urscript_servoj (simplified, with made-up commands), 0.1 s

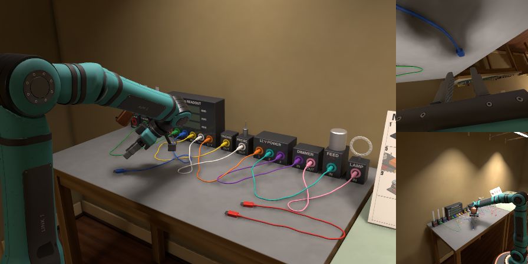R joints -24 1 114 41 95 -129, 445 334 73, -63 44 -64, -57 -82 0, 34. Camera 23 -783 561, 50 80 -34, 84 -54 -3
servoj([-0.4241, 0.0242, 1.9912, 0.7191, 1.6517, -2.2504])
rq_move(177)

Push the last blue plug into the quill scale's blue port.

servoj([-0.4325, 0.0275, 2.0019, 0.7179, 1.6423, -2.2588])
